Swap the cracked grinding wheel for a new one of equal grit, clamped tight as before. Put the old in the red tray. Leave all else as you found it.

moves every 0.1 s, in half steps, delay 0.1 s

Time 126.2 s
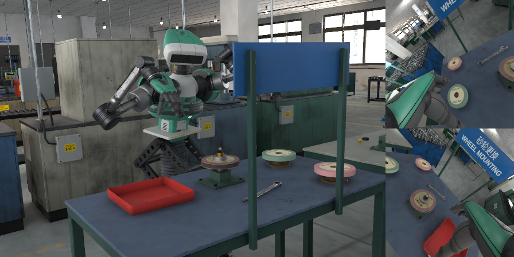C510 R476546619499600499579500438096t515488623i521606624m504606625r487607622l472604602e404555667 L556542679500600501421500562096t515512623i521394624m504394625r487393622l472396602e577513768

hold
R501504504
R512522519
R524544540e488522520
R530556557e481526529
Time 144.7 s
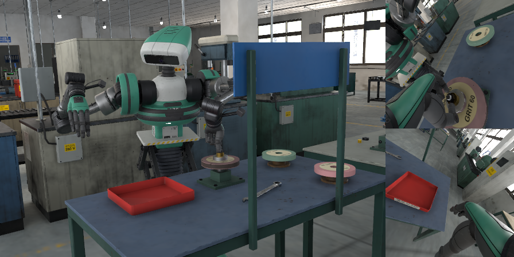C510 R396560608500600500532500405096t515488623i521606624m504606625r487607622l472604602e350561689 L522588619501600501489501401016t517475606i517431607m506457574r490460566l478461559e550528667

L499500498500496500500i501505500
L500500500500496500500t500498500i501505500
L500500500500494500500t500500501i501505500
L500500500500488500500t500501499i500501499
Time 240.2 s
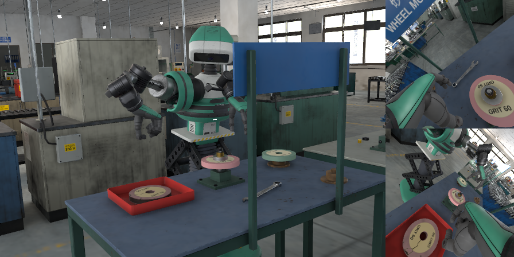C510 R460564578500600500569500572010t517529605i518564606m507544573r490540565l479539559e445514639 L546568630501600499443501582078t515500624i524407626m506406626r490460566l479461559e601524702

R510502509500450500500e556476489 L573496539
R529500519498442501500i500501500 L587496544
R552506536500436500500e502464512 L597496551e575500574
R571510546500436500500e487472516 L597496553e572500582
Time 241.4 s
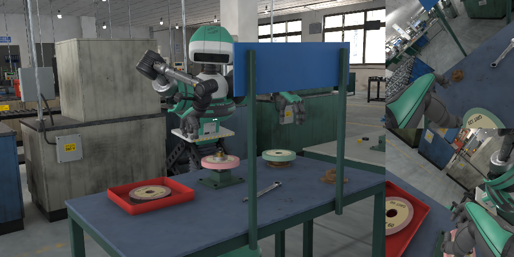C510 R498570602500600500444500583016t517525606i517569608m507544574r490540566l479539560e459501640 L604565659500600500444500583078t515500625i524407626m506406626r490460566l479461559e638529752

R582510552502438499500e543498494 L580494540
R577512550500444500500e545502494 L559496531
R564508540499454498500e532514490 L534496517
R547506529499466498500e520530484 L515498505
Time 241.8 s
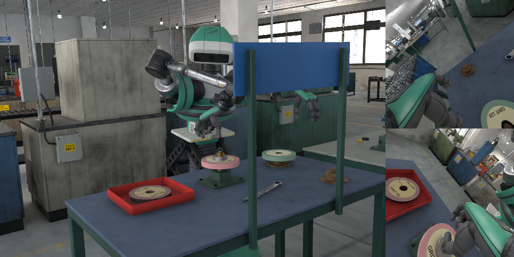C510 R515573613499600500413499549016t517525606i517569608m507544574r490540566l479539560e468501638 L621565668500600500444500583078t515500624i524407626m506406626r490460566l479461559e639530768

R528504517500480500500e510526488
hold
L498498501
hold
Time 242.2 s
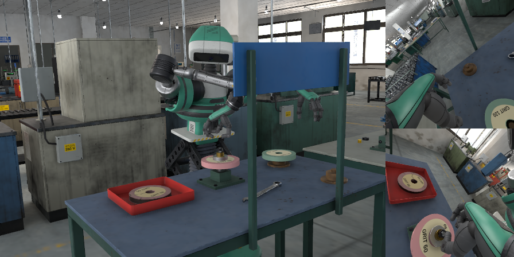C510 R522574617499600500406499533016t517525606i517569608m507544574r490540566l479539560e471505636 L623564668500600500444500583078t515500624i524407626m506406626r490460566l479461559e639530769

hold
R503512503
R511530506
R512540508
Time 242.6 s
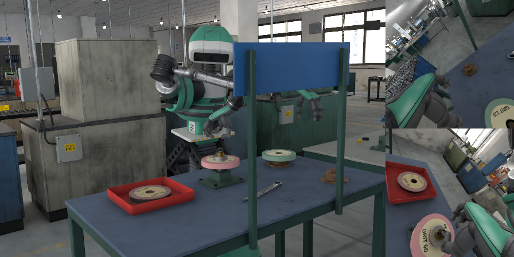C510 R523575618500600500406500534016t517525606i517569608m507544574r490540566l479539560e471506636 L623564669500600500443500583078t515500624i524407626m506406626r490460566l479461559e639530769

R507538506
R503532501
R500528500
R500520500
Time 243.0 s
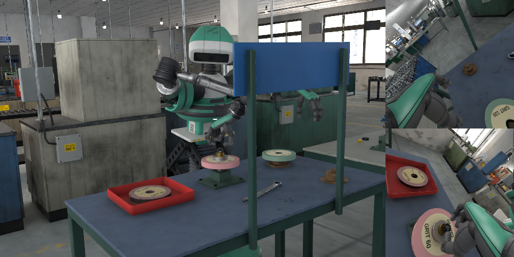C510 R525583619499600500406499534016t517525606i517569608m507544574r490540566l479539560e474509634 L623564669500600500443500583078t515500624i524407626m506406626r490460566l479461559e639530769

hold
R500500500
hold
Ri500499500
Rt500505500i500495500
hold
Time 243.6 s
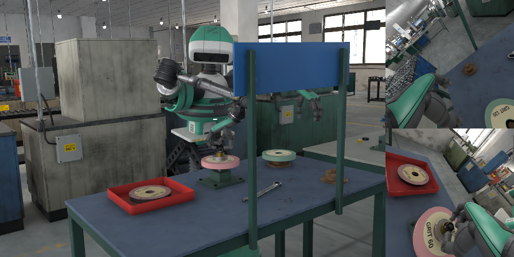C510 R525586619499600500406500534016t517525606i517569608m507544574r490540566l479539560e475510634 L623564669500600500444500583078t515500624i524407626m506406626r490460566l479461559e639530769

R500498500500502500500i500495500
R500500500500504500500i500495500
R500500500500506500500t500501500i501495500
R500500500500508500500t500502500i500500499
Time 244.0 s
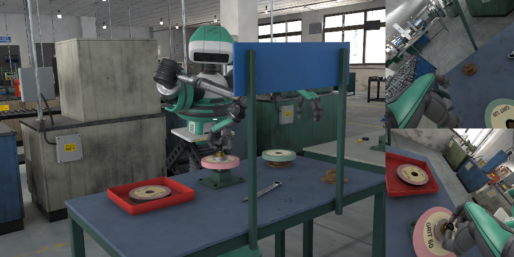C510 R525586619500600500406500535008t517530606i518563608m507544574r490540566l479539560e475510634 L623564669500600500444500583078t515500624i524407626m506406626r490460566l479461559e639530769

R500502500500510500500t500503500
R500502500500512500500t500500499i500497499
R501502502500518500500t501502498i501493498m500499499r500500499l500500499
R501502502500526500500t501505498i502491497m500500497r500500497l501500497
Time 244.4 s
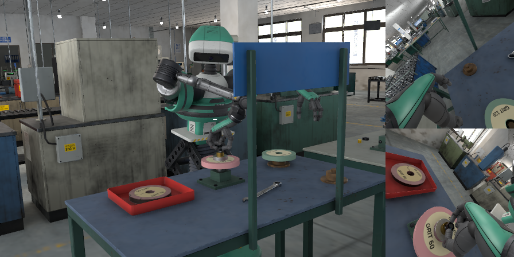C510 R525586619499600500409500542007t517531606i518563608m507544574r490540566l479539560e475510634 L623564669500600500443500583078t515500624i524407626m506406626r490460566l479461559e639530769

R502500499500538500500t501507497i502491496m500500497
R504500499500552500500m500500497r500500497l501501497
R503502497499574498500i501491496m500500497r500500497l501500497
R503502497499598498500m500500497l500500498
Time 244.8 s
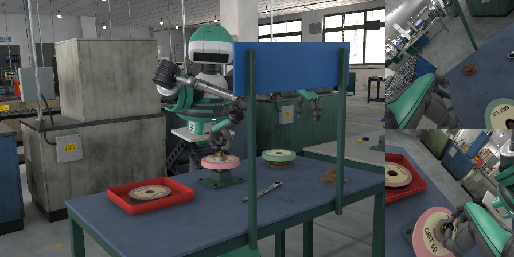C510 R525586619499600500424499565006t518532606i519562608m507544571r490540563l479539556e474511633 L623564669500600500444500583078t515500624i524407626m506406626r490460566l479461559e639530769

R503502497500612500500t500506498m500500497r500500497l500500498
R503502497500616500500
R505502496499618498500m500500497r500501497l500501498
R505504496499618498500
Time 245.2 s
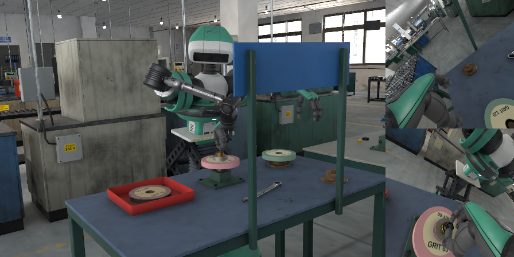C510 R525586619499600500492500600006t518532606i518562608m507544567r490540559l479540554e463514634 L623564669500600500444500583078t515500624i524407626m506406626r490460566l479461559e639530769

R502504495499618498500m500500497l500501498
R502502495502618499500m500501498r500501499
R503502497502614499500
R503504497499610498500
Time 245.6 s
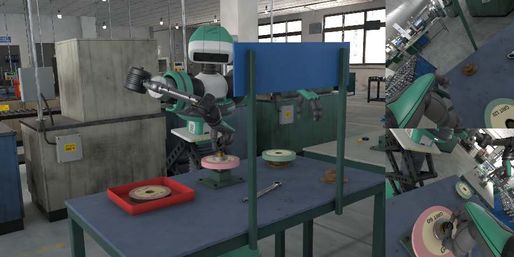C510 R525586618499600500571501571006t519532606i518562608m507544564r490541557l478541552e442516640 L623564669500600500444500583078t515500625i524407626m506406626r490460566l479461559e639530769

R504504499499604498500r499501499l500501499
R504504500499592498500
R504504500500584500500e466514528
R505504502502580499500
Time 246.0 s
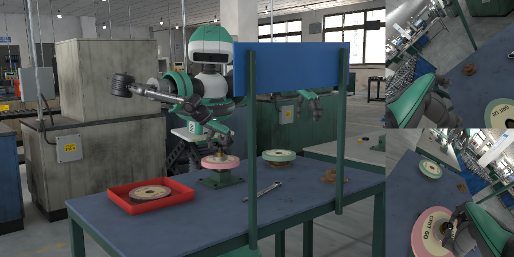C510 R524586617499600500600501502007t518531606i518561608m507545563r490542556l478542551e426521650 L623564669500600500444500583078t515500625i524407626m506406626r490460566l479461559e639530769

R505502502500578500500
R505504502500578500500e497500503
R504502500500574500500e508496493
R503502501498568501500
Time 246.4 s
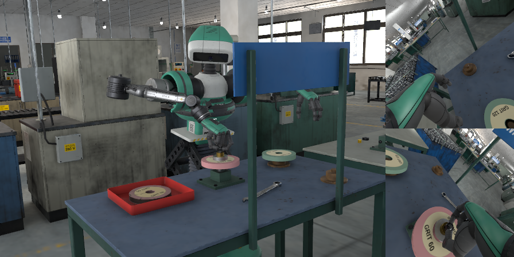C510 R523586617500600500585500447007t517531607i518560608m507545563r490542556l478542551e423523653 L623564669500600500444500583078t515500624i524407626m506406626r490460566l479461559e639530769

R503502501498550501500
R504502500498524501500
hold
hold
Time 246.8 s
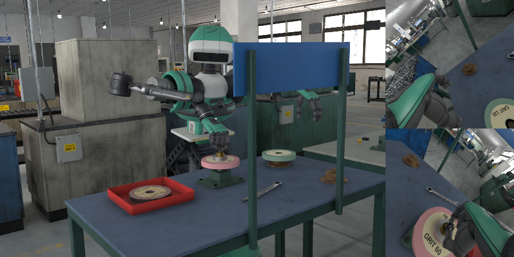C510 R524586617500600500560500420007t516531607i518560608m507545563r490542556l478542551e425520651 L623564669500600500443500582078t515500624i524407626m506406626r490460566l479461559e639530769

R502500499499524503500
R498498501499554503500
R498500501499578503500
R496500501499594503500
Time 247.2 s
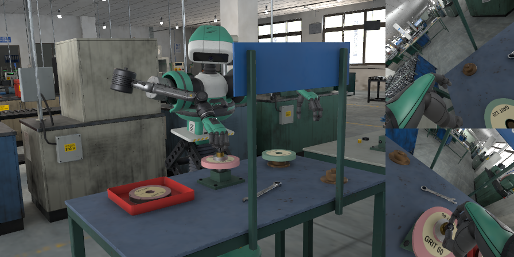C510 R523586617500600500544500410007t517531607i518561608m507545563r490542556l478542551e430515649 L623564669500600500443500582078t515500625i524407626m506406626r490460566l479461559e639530769

R496500500499602503500
R496500500498604501500 L500500500
R498498501498606501500
R498498501498606501500
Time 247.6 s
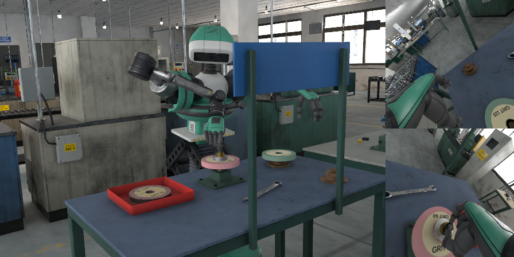C510 R524586618500600499474499403007t518531607i518561609m507545563r490542556l478542551e452502641 L623564669500600500443500582078t515500624i524407626m506406626r490460566l479461559e639530769

R497500499500604500500
R497498499500600500500
R497498499500586500500
R499498498500566500500t500508496m500500499r500501500
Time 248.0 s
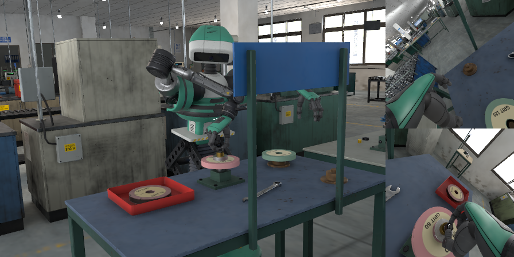C510 R524586619499600499414499448007t518531607i518560609m507545563r490542556l478542551e470501638 L623564669500600500443500582078t515500625i524407626m506406626r490460566l479461559e639530769

R497500499500538500500
hold
hold
R499500496502498499500t501506497i501494497
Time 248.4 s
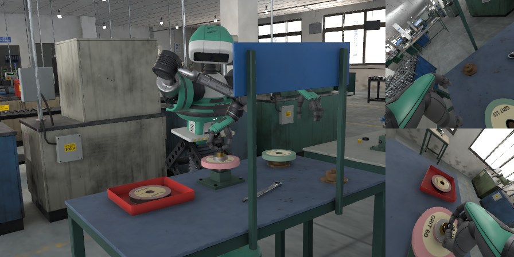C510 R524586619499600499403499478007t517531607i518561609m507545562r490543556l478542551e474502637 L623564669500600500444500583078t515500625i524407626m506406626r490460566l479461559e639530769

R499500496502492499500t500502499i500498499
R499500496502472499500t500499500i500501500e485504499
R499500496502446499500t500498500
R497502497500418500500t500497500i500502500
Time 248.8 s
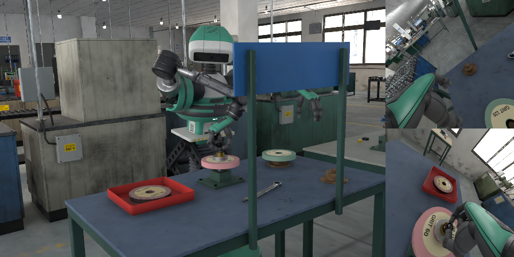C510 R524586619499600500405499469007t517531607i518561609m507545562r490543556l478542551e473502637 L623564669500600500443500583078t515500624i524407626m506406626r490460566l479461559e639530769

R497500497499396498500t500497501i500503500
R497500499501386497500t499494501i499507499m500500502r500499501l500499501
R498500501500384500500t498495499m500499506r500500503l501497503
R498500501500384500500t499496498m500498507r500499504l500499504
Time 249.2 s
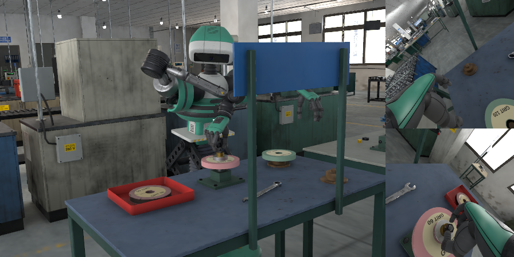C510 R524586618499600500448500415014t518526608i518565608m507545563r490543556l478542551e460500640 L623564669500600500444500583078t515500624i524407626m506406626r490460566l479461559e639530769

R503500501499384498500t500501499i500501500m500499507r500497505l500499503
R504500500499388498500m500500506r500498506l501500505
R504500500499394498500l501499504
R505498502499402498500r500501503l501500504
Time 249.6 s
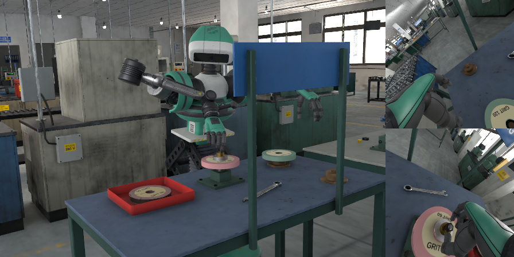C510 R523586617499600499529500404017t517524607i517569608m507543572r490540562l478539555e435510647 L623564668500600500444500583078t515500624i524407626m506406626r490460566l479461559e639530769

R504498500499410498500r500500502
R504500499501414497500m499500501l500500501
R504500499501416497500
R502500499500418500500
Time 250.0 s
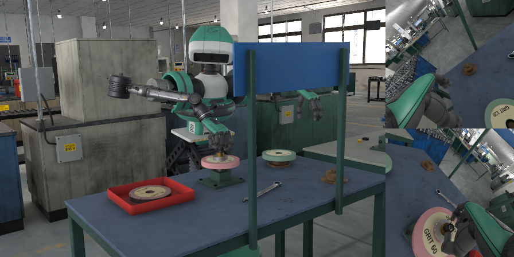C510 R524586617499600499583501444016t517525607i517569608m506543574r490540566l479539559e423523653 L623564669500600500443500583078t515500624i524407626m506406626r490460566l479461559e639530769

R499500498498420501500
R499500498500418500500
R499498498500416500500
R500498500500408500500
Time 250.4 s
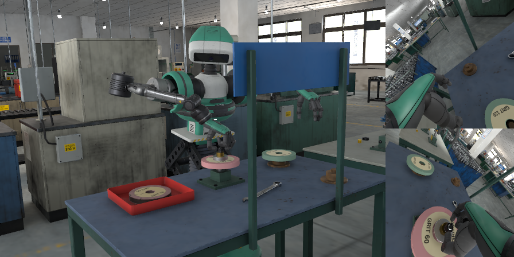C510 R524586617499600499600501501016t517525607i517569608m506543574r490540566l478539559e426520650 L623564669500600500443500583078t515500625i524407626m506406626r490460566l479461559e639530769

R500498500502396499500
R501500502502388499500
R501500502502384499500
R501498502500384500500
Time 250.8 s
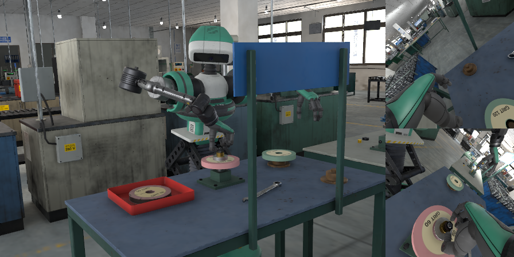C510 R524586617499600499573501569016t517525607i517569608m506543574r490540566l478539559e441515641 L623564669500600500443500583078t515500624i524407626m506406626r490460566l479461559e639530769

R499498503500384500500
R497500503500384500500
R497500503501384502500
R496500501499384503500
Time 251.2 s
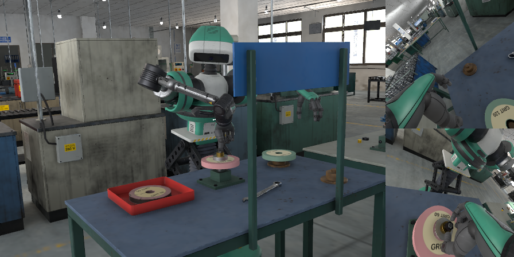C510 R525586618501600500495500600016t517525607i517569608m506543574r490540566l478539559e462514634 L623564668500600500443500582078t515500624i524407626m506406626r490460566l479461559e639530769

R496500501498384501500
R496500500498396501500
R496498500498416501500
R497498499498444501500
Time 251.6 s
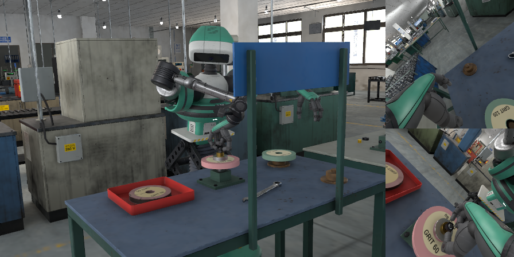C510 R525586619500600501423500564016t517525607i517569608m506543574r490540566l478539559e473512633 L623564669500600500443500583078t515500624i524407626m506406626r490460566l479461559e639530769

R497498499498474501500
hold
hold
R500500500
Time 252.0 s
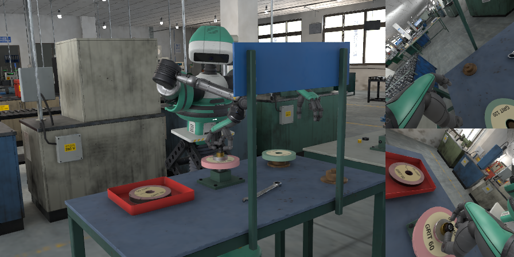C510 R524586619500600500410500543016t517525607i517569608m506543574r490540566l478539559e474510634 L623564669500600500444500583078t515500624i524407626m506406626r490460566l479461559e639530769

Rt501505500i501495500
hold
R500500500500502500500i501495500
R500500500501504502500i500495500
R500500500501506502500t500501500i500495500
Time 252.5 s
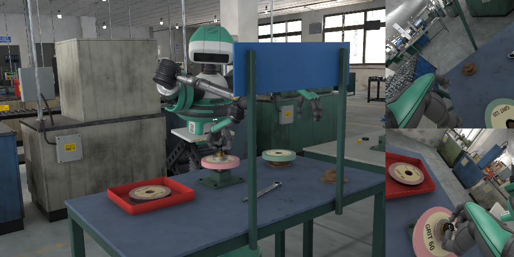C510 R524586619500600500410500543010t517529607i518564608m506543574r490540566l478539559e474510634 L623564669500600500443500583078t515500624i524407626m506406626r490460566l479461559e639530769

R500500500500508500500t500502500i500497500
R500500500499518498500t500499499i500498499
R501500502500538500500t500502498i500495497m500500498r500500498l500500499
R502500499500564500500t500505497i501493496m501500497r500500497l501500497
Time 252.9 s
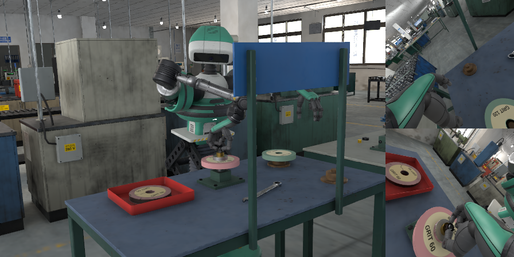C510 R524586619500600500413500550008t517530607i518562609m506543574r490540566l478539559e474511634 L623564669500600500444500583078t515500625i524407626m506406626r490460566l479461559e639530769

R504500499498590501500m501500497r500500497
R503500497498608501500t501503499i501495498m500500497r500500497l501501497
R503502497499614498500t501503498i501494497m500500497r500500497
R503502497499616498500t500504498i501493497m500500497r500500497l500500498
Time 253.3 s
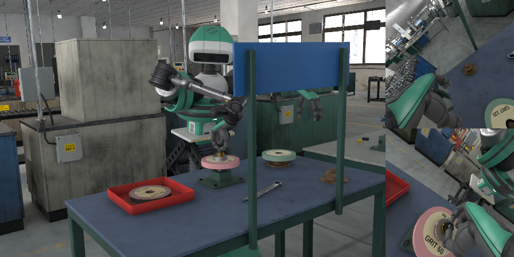C510 R525586619499600500459500591006t518531606i518562608m507543571r490540563l479539556e469513633 L623564669500600500444500583078t515500625i524407626m506406626r490460566l479461559e639530769

R503502497499616498500m500500497r500500497l500500498
R500502496499614498500m500500497l500500498
R500502496499614498500i501492496m500500497r500501497l500501498e404504535
R501502497500616500500m500500497l500501498
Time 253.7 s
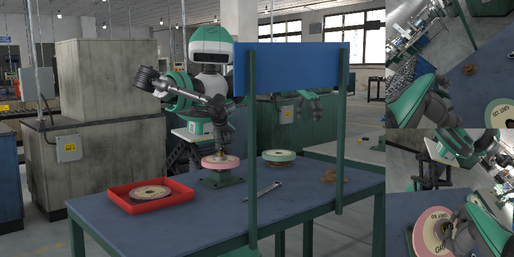C510 R525586618499600499541501591006t518532606i518562608m506543567r490540559l479540554e451515637 L623564669500600500444500583078t515500624i524407626m506406626r490460566l479461559e639530769

R501502497499616498500
R501502497499608498500
R504502499499596498500m500501499r500501499l500501499
R504502499499588498500
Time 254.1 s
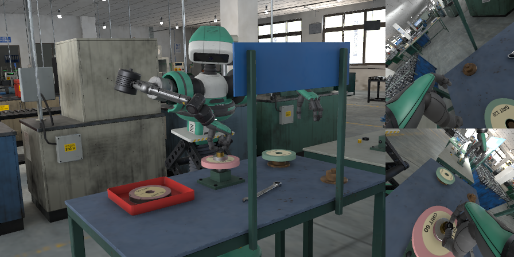C510 R524586617499600499595502530006t519532606i518562607m506543564r490541557l478541552e431518647 L623564669500600500444500583078t515500624i524407626m506406626r490460566l479461559e639530769

R504502500499582498500
R505502502500576500500m500501499r499502499e482486520
R503502503500574500500e495490508
R503502503500576500500e498508501
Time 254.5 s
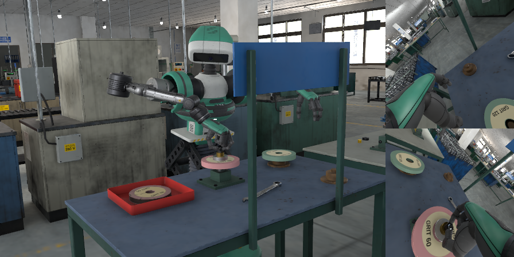C510 R523586617499600499595500469007t517531606i518561607m506545563r490542556l478542551e424519653 L623564669500600500444500583078t515500624i524407626m506406626r490460566l479461559e639530769

R501502502500584500500e506514489
R497504499499590503500e529492474
R497502499499594503500
R497502499499598503500
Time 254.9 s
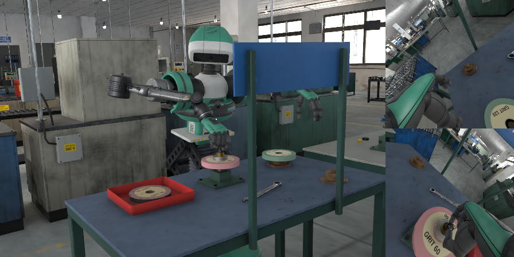C510 R523586617500600500561500420007t517531606i518561607m506545562r490543556l478542551e425521651 L623564669500600500443500582078t515500625i524407626m506406626r490460566l479461559e639530769

R497502499499606503500
R497502499499612503500
R497502499500614504500
R497502499501616504500
